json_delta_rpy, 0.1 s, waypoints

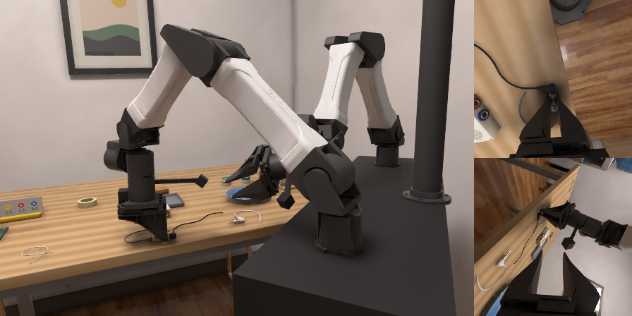R 326 143 878, 94 19 -28, 21 34 92, 38. L 468 220 772, 4 1 -100, -65 76 -2, 12. Camera -47 777 1082, 49 -85 -18, -87 -49 -4

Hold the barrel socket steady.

{"right": {"position": {"x": 3.5, "y": 4.9, "z": -2.7}, "rotation": {"roll": -0.6, "pitch": 0.1, "yaw": 0.2}}, "left": {"position": {"x": -0.4, "y": -3.6, "z": 4.0}, "rotation": {"roll": -1.3, "pitch": 0.8, "yaw": 0.9}, "grip": 0.03}}
